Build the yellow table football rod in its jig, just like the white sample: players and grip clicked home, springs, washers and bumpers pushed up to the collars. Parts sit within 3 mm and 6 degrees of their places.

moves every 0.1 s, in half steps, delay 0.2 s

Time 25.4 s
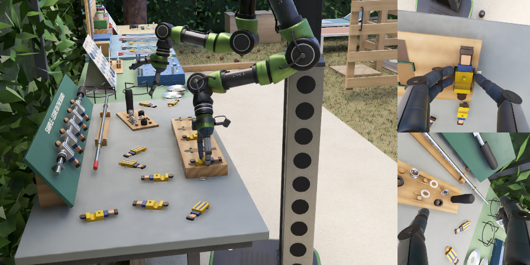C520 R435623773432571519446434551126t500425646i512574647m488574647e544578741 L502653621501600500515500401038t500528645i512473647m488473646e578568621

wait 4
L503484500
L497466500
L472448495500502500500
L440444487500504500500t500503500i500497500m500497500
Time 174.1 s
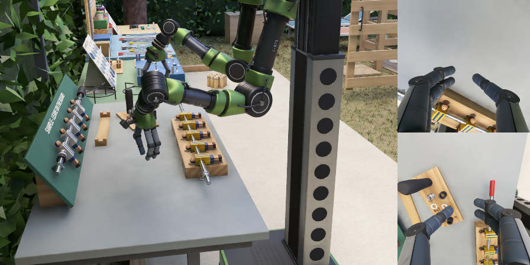C520 R451626778500600500599500514038t500472645i512527647m488527647e541610756 L455641607500600499439501579031t500525645i512476647m488477647e541606630

hold
L501500499
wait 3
B500500499
B498497489
B493492472
B489487455
B486483443
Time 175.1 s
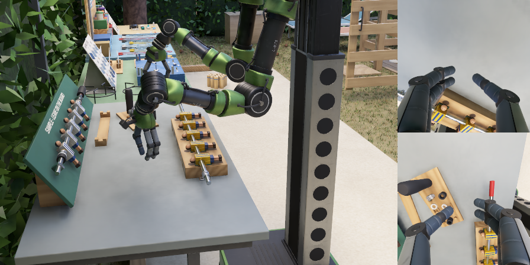C520 R452626779500600500599500513038t500472645i512527647m488527647e541610757 L454641608500600500439500580031t500525645i512476647m488477647e540606631

B484482438
B485483441
B488486451
B492491468
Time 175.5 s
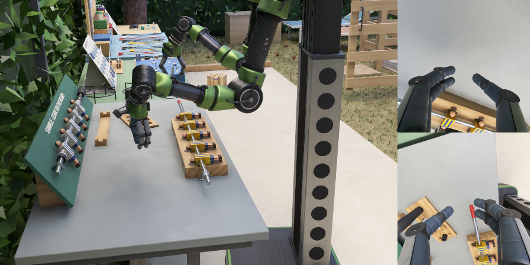C520 R471626805500600500600500498038t500472645i512527647m488527647e555610769 L446641636500600499452501588031t500525645i512476647m488477647e535607645

B496496486
hold
hold
hold
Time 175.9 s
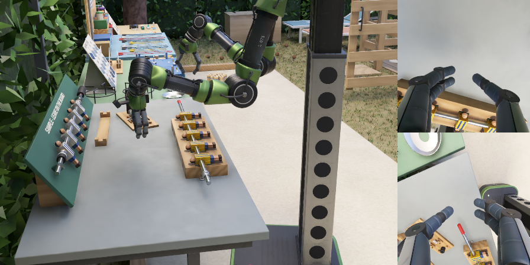C520 R485626821500600499599500488038t500472645i512527647m488527647e566610775 L444641655500600499462501592031t500525645i512476647m488477647e532606654

hold
hold
hold
hold
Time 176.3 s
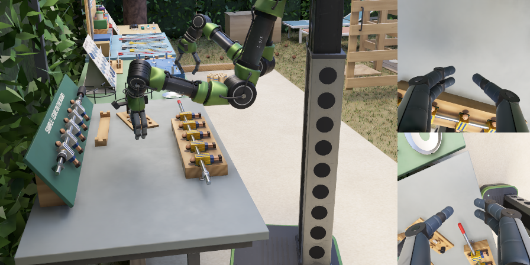C520 R484626820500600500599500488038t500472645i512527647m488527647e565610775 L443641654500600499462501592031t500525645i512476647m488477647e532606654

hold
R487502487506494500500t500504501i500495500m500495500
R471504472511486500500
R441510445520474500500t500504500m500495500
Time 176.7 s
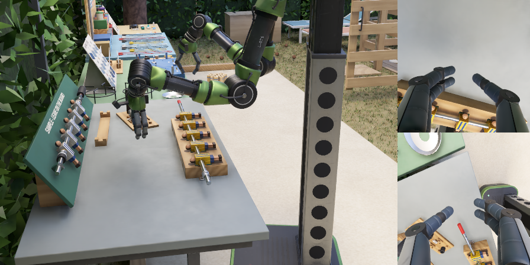C520 R485626820500600500599500488038t500472645i512527647m488527647e565610775 L443641654500600499462501592031t500525645i512476647m488477647e532606654

R416514423528462500500t500503499i500497499m500497499
R393518404534452500500t500501500i500499500m500499500
R381520392537448500500t500501500
R377522388537446500500
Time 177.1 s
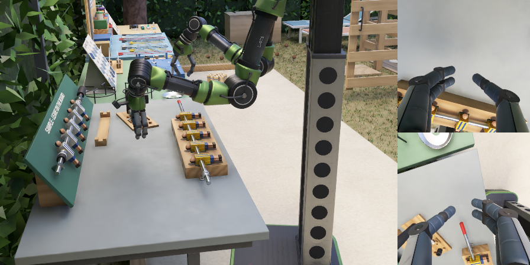C520 R477627814500600509600500499028t500477645i512522646m488522647e564610774 L443641654500600499462501592031t500525645i512476647m488477647e532606654

R376522387535446501500
R376522387533446501500
R374522388531446500500
R372524394528448500500
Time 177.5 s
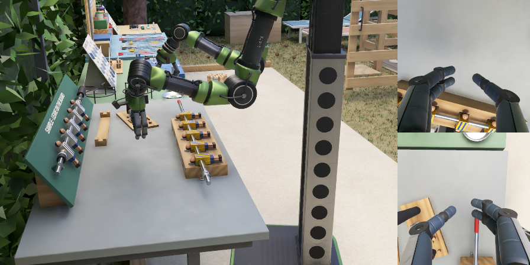C520 R460631800497597526597496524028t500477645i512522647m488522647e556609772 L443641654500600499462501592031t500525645i512476647m488477647e532606654

R370528401528450500500
R370534418525454500500
R378542433523460500500
R406550459516470501500
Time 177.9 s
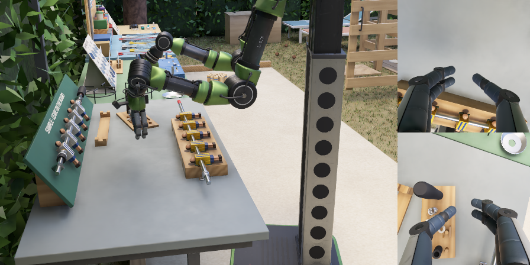C520 R437635781487590542585488552027t500477645i512522647m488522647e543606768 L443641654500600499462501592031t500525645i512476647m488477647e532606654

R442556477510480501500
R472552492
R490540499
R499524501
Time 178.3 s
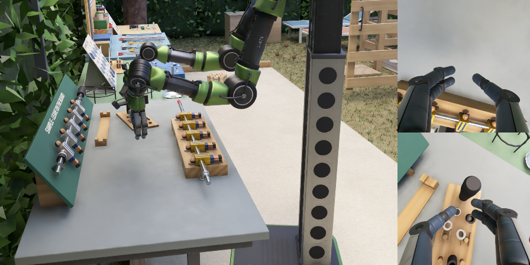C520 R420642772480585548574481565027t500477645i512522647m488522647e531600765 L443641654500600499462501592031t500525645i512476647m488477647e532607654

hold
R501504501
hold
hold
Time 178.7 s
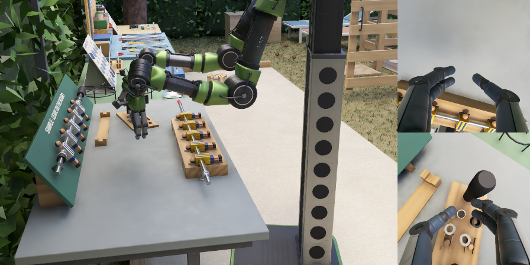C520 R419648772478585548573481566027t500477645i512522647m488522647e530600765 L443641654500600499462501592031t500525645i512476647m488477647e533607654

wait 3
R503498503
R501498504
hold
hold
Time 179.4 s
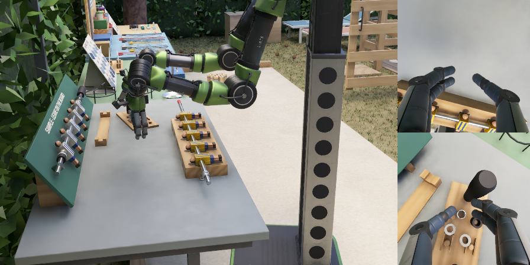C520 R419648772478585548573481566027t500477645i512522647m488522647e530600765 L443641654500600499462501592031t500525645i512476647m488477647e532606654

hold
R504512496
R507526493
R508538491
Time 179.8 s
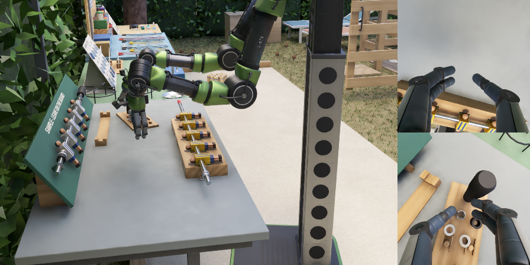C520 R419648772478585548573481566027t500477645i512522647m488522647e530600765 L443641654500600499462501592031t500525645i512476647m488477647e532606654

R506540494
R504536499
R503528500
R501518501
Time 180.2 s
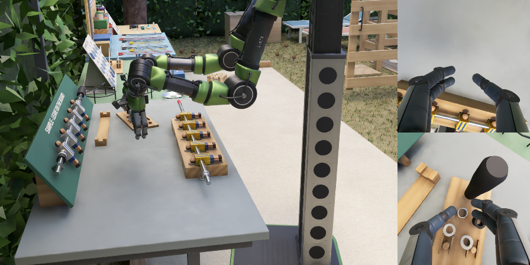C520 R419653771478585548573481566027t500477645i512522647m488522647e531600765 L443641654500600499462501592031t500525645i512476647m488477647e532606654

R501510501
hold
hold
hold
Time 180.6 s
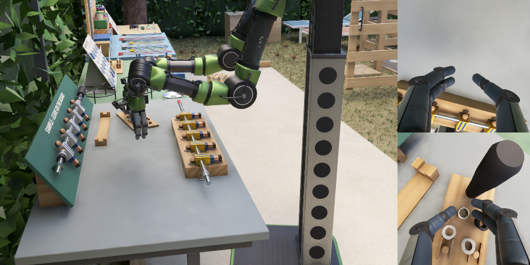C520 R419657771478585548573481566027t500477645i512522647m488522647e530600765 L443641654500600499462501592031t500525645i512476647m488477647e532606654

R503498500
R503498497t500504500i500496500m500496500
Rt500505500i500495500m500495500
Rt500505500i500495500m500495500
Rt500505500i500495500m500495500
Rt500503499i500498499m500498499
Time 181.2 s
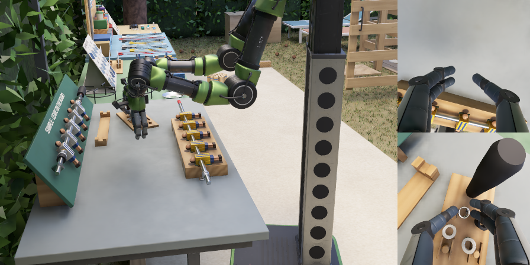C520 R419657770478585548573481566020t500481645i512518647m488518647e530600764 L443641654500600499462501592031t500525645i512476647m488477647e532606654

Rt500505498i500497499m500495498
R501496501
R501482501t500505498i500497499m500493498
R506464503496500504500
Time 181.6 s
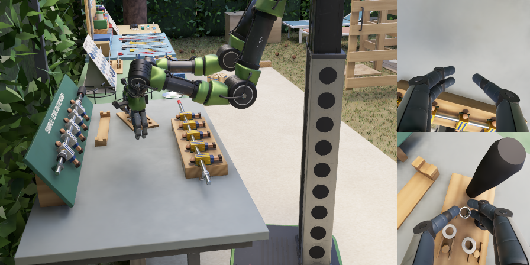C520 R419657770478585548573481566016t500483645i512515646m488518647e530600764 L443641654500600499462501592031t500525645i512476647m488477647e532606654

R523446511479498516500
R545440519458496529500
R561446532441494537500
R571458542428492539500
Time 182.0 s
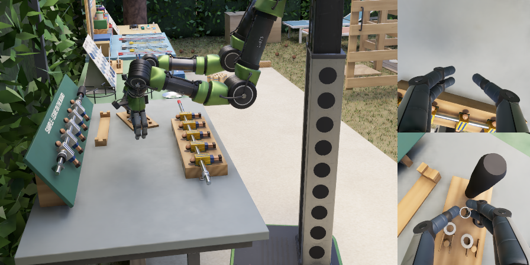C520 R421651771475586544573488567014t500484644i512512645m488518647e532601765 L443641654500600500462501592031t500525645i512476647m488477647e532606654

R571470550420494536500
R573480557415496529500
R576486566408498519500
R584492574401496507500
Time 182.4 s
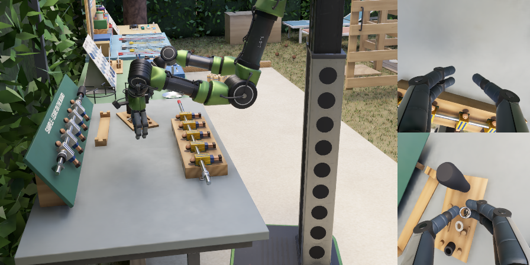C520 R431646776456590508569528567013t500484644i512512645m488518647e551608772 L444641654500600500462501592031t500525645i512476647m488477647e532607654

R593496585395494490500
R600500595395488476500
R607504602403482453500
R613508605414476436500
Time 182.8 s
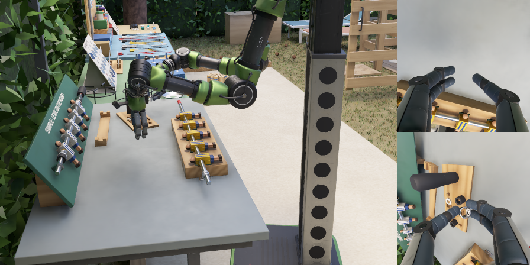C520 R444645786455580461568559544013t500484644i512512645m488518647e559609776 L443641654500600500461500592031t500525645i512476647m488477647e532606654

R613508596431472422500
R608506581447470417500
R590504543465474430500
R565500505478480448500
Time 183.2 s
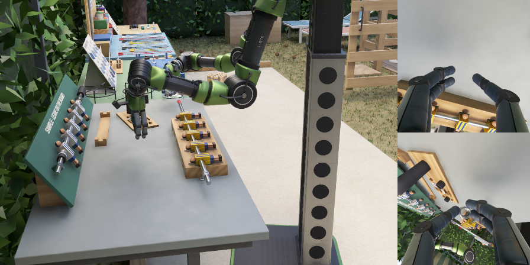C520 R459646800480565427580554527013t500484644i512512645m488518647e549605790 L443641654500600499461501592031t500525645i512476647m488477647e532606654

R539500480
R522498471496492484500
hold
hold
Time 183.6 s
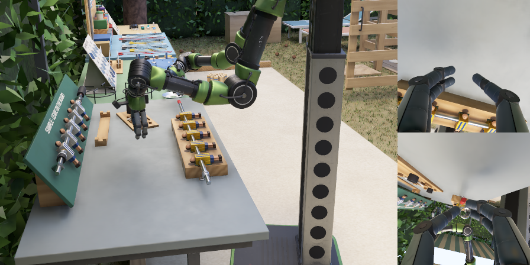C520 R471646804508554416590532529013t500484644i512512645m488518647e544601798 L443641654500600499462501592031t500525645i512476647m488477647e532606654

R503500494t500503499m500492497
hold
hold
R501498499
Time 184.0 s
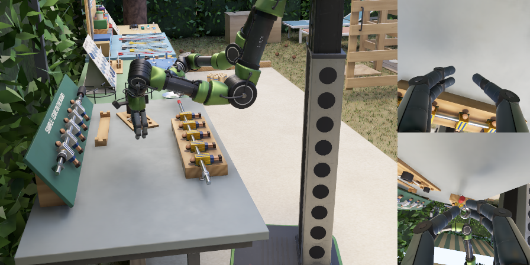C520 R472646801511553416590530531013t500484644i512512645m488518647e544602797 L443641654500600499462501592031t500525645i512476647m488477647e532606654

hold
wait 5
R500508497
R497520494
R494532494
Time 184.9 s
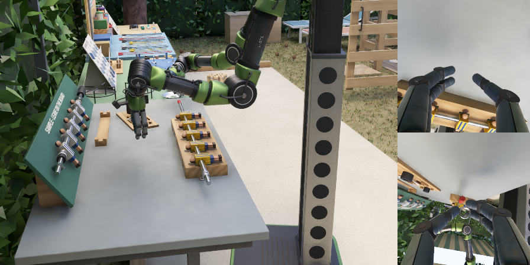C520 R472646801512553416590530531014t500484645i512512645m488517646e544602797 L443641654500600499462501592031t500525645i512476647m488477647e532606654

R494538494
R493536496501500501500
R496530496
R499520493
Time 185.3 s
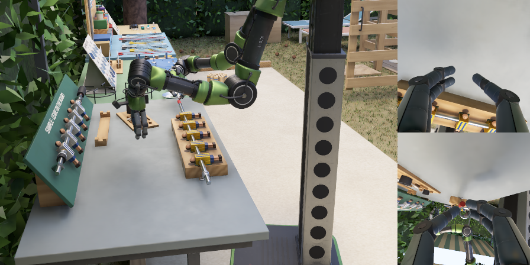C520 R471651800512553416590529531014t500484645i512512645m488517646e543601798 L443641654500600499462501592031t500525645i512476647m488477647e532606654

R500510492
R503502489
R503500486
R504498484
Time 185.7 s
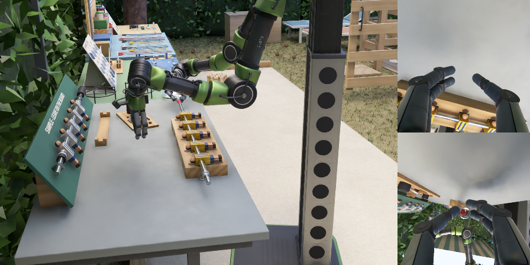C520 R471655800512553416590530531014t500484645i512512645m488517646e541600798 L443641654500600499462501592031t500525645i512476647m488477647e532606654

R504498484
R504498482
R504498482
R504498484
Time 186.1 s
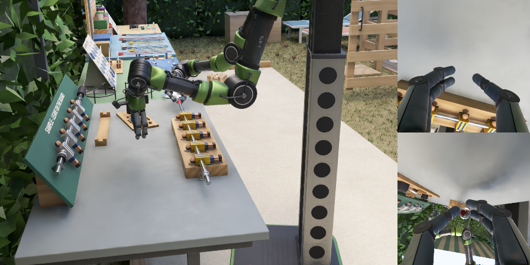C520 R471655797511553416590530531014t500484645i512512645m488517646e542601797 L443641654500600499462501592031t500525645i512476647m488477647e532606654

hold
R503498494
hold
hold
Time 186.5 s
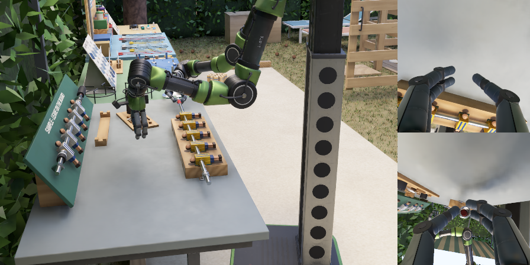C520 R471655795511553416590530531013t500484645i512512645m488517646e544602795 L443641654500600499462501592031t500525645i512476647m488477647e532606654

hold
R503498494
R503498489
R504498479
R505498469
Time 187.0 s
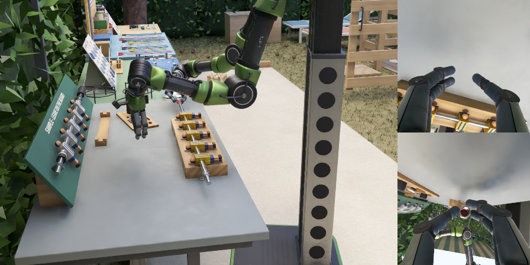C520 R471655795511553416590530531013t500484645i512512645m488517646e544602795 L443641654500600499462501592031t500525645i512476647m488477647e532606654

R508498457
R509500448
R509498445
R509500445
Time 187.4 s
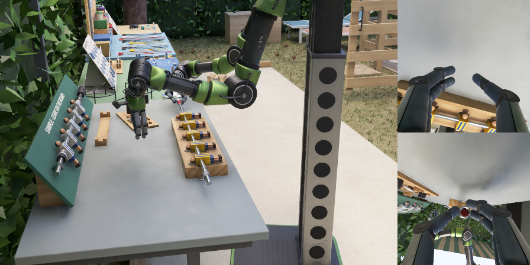C520 R472655791512553416590530531013t500484645i512512645m488517646e546604792 L443641654500600499462501592031t500525645i512476647m488477647e532606654

R508500455
R507500465
R505500477
hold
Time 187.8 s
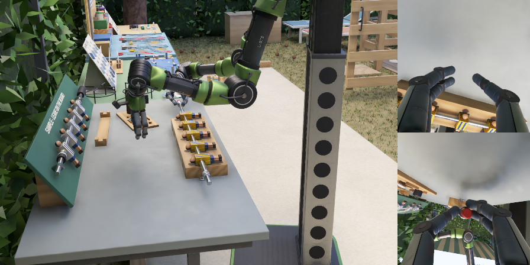C520 R473655783511554416590530531013t500484645i512512645m488517646e550606787 L443641654500600499462501592031t500525645i512476647m488477647e532606654

hold
hold
hold
Rt500502500m500496499
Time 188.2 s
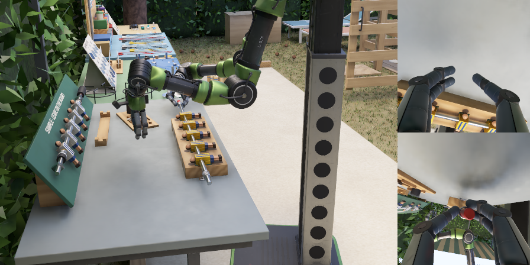C520 R473655780511553416590530531013t500484645i512512645m488517646e552607785 L443641654500600499462501592031t500525645i512476647m488477647e532606654

Rt500499500m500499500
Rt500499500i500502500m500502500
Rt500497500i500503500m500503500
Rt500496500i500505500m500504500
Rt500495500i500507501m500505500
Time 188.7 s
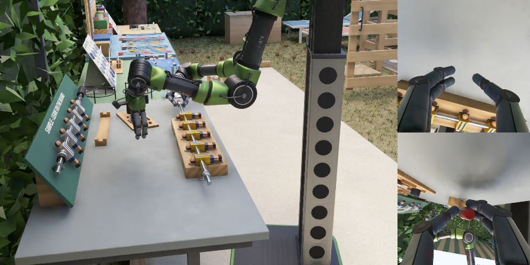C520 R473655780511553416590530531016t500482645i512513645m488518646e552607785 L443641654500600499462501592031t500525645i512476647m488477647e532606654

Rt500496500i500507501
Rt500497500i500506501
Ri500504501
hold
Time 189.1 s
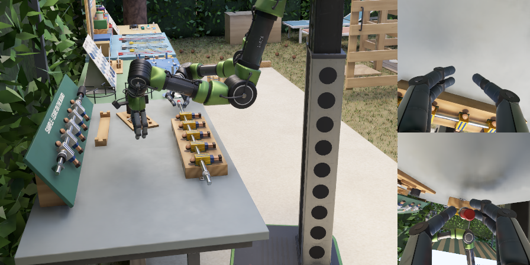C520 R473655780511553416590530531027t500477645i512520646m488523646e552607785 L443641654500600499462501592031t500525645i512476647m488477647e532606654

R500490506t500499500
R499478518i500501500
R490450527503494506500
R481416531507486513500
R456404516513468530500t500498500i500502500m500502500
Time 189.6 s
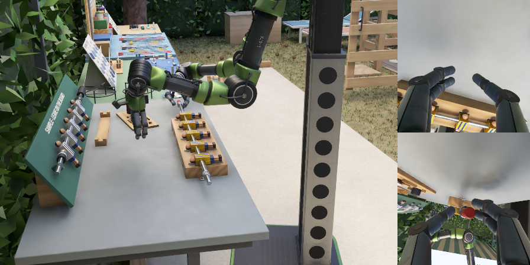C520 R473654781511553416590530531030t500476645i512523646m488523646e551607785 L443641654500600499462501592031t500525645i512476647m488477647e532606654

R429418487520448551500
R405448454526430568500m500501500
R393476432529422579500
R392496419535418582500
